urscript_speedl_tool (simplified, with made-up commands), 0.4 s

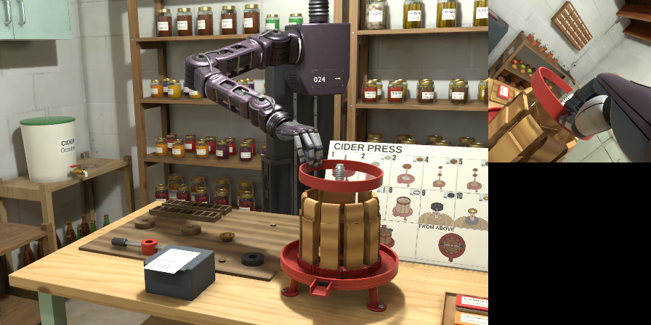R 151 259 1143, 28 86 -42, 53 -51 -68, 0, tips 13 36 103, 17 46 105, 5 44 105, -11 48 102, -24 42 92. Base. Camera 526, 0 22 98, 100 2 0

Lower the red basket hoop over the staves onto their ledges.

speedl(in_tool([0.001, -0.006, 0.015, 0.00, 0.00, 0.00]), a=5)
rq_move(255)
set_thumb([0.000, 0.000, 0.000])
set_index([0.000, 0.000, 0.000])
set_middle([-0.002, 0.007, 0.005])
set_ring([0.000, 0.000, 0.000])
set_little([0.000, 0.000, 0.000])
set_base([0.000, 0.000, 0.000])
